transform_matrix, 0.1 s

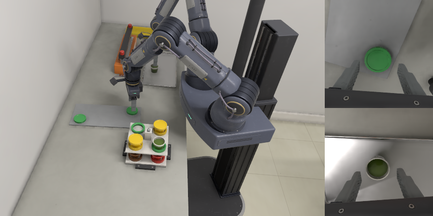R 209 -470 75, 1 0 -100, -17 -98 0, 62. L 394 -138 53, 0 0 -100, 0 -100 0, 66. Base. Camera 587 934 962, -23 -73 -65, -97 24 8
right matrix: 0.985 -0.173 0.005 0.209 -0.173 -0.985 0.001 -0.470 0.005 -0.002 -1.000 0.075; gripper: 0.062
left matrix: 1.000 -0.001 0.001 0.394 -0.001 -1.000 0.000 -0.138 0.001 0.000 -1.000 0.053; gripper: 0.066
base: 0.000 0.000 0.000

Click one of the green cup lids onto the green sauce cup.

right matrix: 0.985 -0.173 0.005 0.209 -0.173 -0.985 0.000 -0.468 0.005 -0.001 -1.000 0.075
left matrix: 1.000 -0.001 0.001 0.394 -0.001 -1.000 0.000 -0.137 0.001 0.000 -1.000 0.053
